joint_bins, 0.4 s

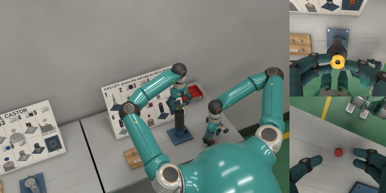R joints 126 70 -99 135 -86 70 154, 366 -147 28, 0 -1 -100, -43 90 0, 57, tips 0 -38 136, 12 37 137, -12 37 137. L joints 133 41 -73 86 -71 100 -13, 481 -11 216, -1 0 -100, 0 -100 0, 22, tips 0 21 129, 12 -18 131, -12 -18 131. Torso joints 373. Base. Camera -588 490 1404, 70 -21 -68, -36 -93 -8

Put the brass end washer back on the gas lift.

119 124 124 128 115 123 133 69 128 138 123 128 118 123 128 118 123 124 129 127 133 125 124 130 14 128 128 128 128 128 128 128 128 128 128 128 128 128
